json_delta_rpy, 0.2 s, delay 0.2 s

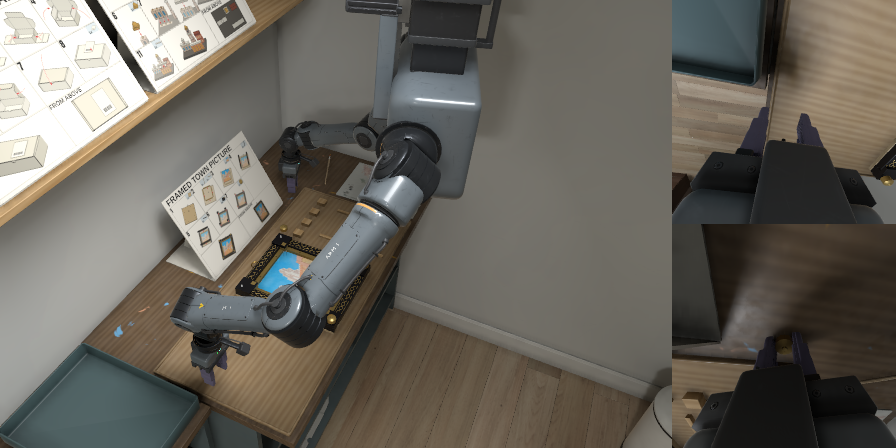R 428 -499 14, 0 0 -100, 0 -100 0, 25. L 451 364 104, 0 0 -100, -30 -95 0, 42. Base. Camera 62 1143 1370, 9 -73 -68, -99 -14 2

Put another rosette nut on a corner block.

{"right": {"position": {"x": -2.5, "y": 10.4, "z": 40.3}, "grip": 0.00}}
